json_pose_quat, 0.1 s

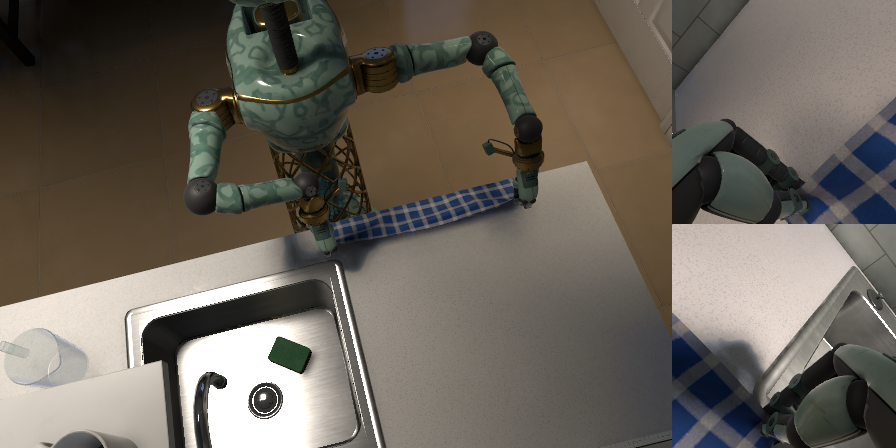R 352 -9 960, -19 -1 -98, 98 1 -19, 0, tips 12 33 105, 18 41 105, 4 41 105. L 351 442 956, -16 -1 -99, -99 -2 16, 0, tips 12 -32 105, 19 -42 106, 5 -41 105. Camera 874 36 2182, -42 -1 -91, 21 97 -11
{"right": {"position": [0.352, -0.009, 0.960], "rotation": [0.063, -0.698, -0.709, 0.069], "gripper": 0.000, "thumb": [0.012, 0.033, 0.105], "index": [0.018, 0.041, 0.105], "middle": [0.004, 0.041, 0.105]}, "left": {"position": [0.351, 0.442, 0.956], "rotation": [0.060, 0.713, -0.697, -0.055], "gripper": 0.000, "thumb": [0.012, -0.032, 0.105], "index": [0.019, -0.042, 0.106], "middle": [0.005, -0.041, 0.105]}}

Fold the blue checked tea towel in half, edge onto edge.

{"right": {"position": [0.392, -0.009, 0.946], "rotation": [0.060, -0.693, -0.715, 0.065], "thumb": [0.017, 0.066, 0.086], "index": [0.015, 0.019, 0.092], "middle": [0.004, 0.030, 0.098]}, "left": {"position": [0.391, 0.443, 0.940], "rotation": [0.051, 0.721, -0.690, -0.049], "thumb": [0.017, -0.067, 0.085], "index": [0.014, -0.018, 0.092], "middle": [0.004, -0.032, 0.099]}}
